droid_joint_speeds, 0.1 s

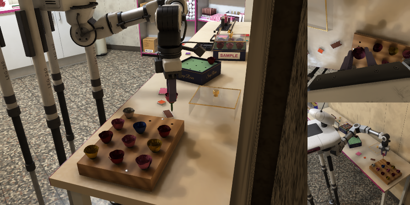R joints -27 103 86 98 77 92 76, 713 -206 140, 0 0 -100, 53 -85 0, 35. Torso joints 638. Base. Camera 1050 -928 510, -43 78 -44, 89 46 -6

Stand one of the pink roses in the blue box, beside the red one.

[-0.50, 0.03, -0.18, 0.33, -0.08, 0.07, 0.14, 0.71, -0.001, 0.000, 0.000, 0.00]
